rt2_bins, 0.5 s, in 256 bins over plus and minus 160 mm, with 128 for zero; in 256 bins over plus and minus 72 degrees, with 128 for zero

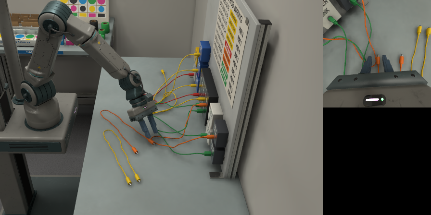R 532 -175 53, 39 -42 -82, -73 -68 0, 31. Base. Camera 494 -1257 968, 5 81 -59, 100 -3 4

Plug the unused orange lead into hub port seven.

0 112 142 110 128 128 125 203 128 128 128
